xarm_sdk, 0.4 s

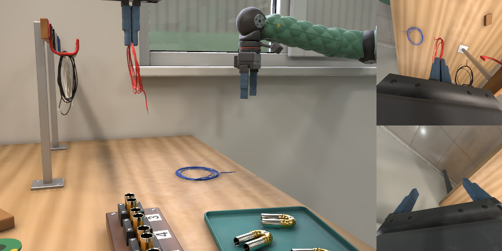R 696 -345 153, 0 0 -100, 0 100 0, 110. L 825 131 286, 1 0 -100, 78 62 1, 2. Camera 448 778 244, 36 -92 -17, -93 -37 1
right.set_servo_cartesian([696.4, -344.7, 152.8, 180.0, -0.1, -179.9])
right.set_gripper_position(850)
left.set_servo_cartesian([824.6, 130.6, 286.4, 179.6, 0.6, 128.6])
left.set_gripper_position(13)

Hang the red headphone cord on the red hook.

right.set_servo_cartesian([696.9, -344.8, 152.2, 180.0, -0.1, -179.9])
left.set_servo_cartesian([846.0, 186.9, 306.6, 179.9, 0.3, 128.6])
left.set_gripper_position(2)
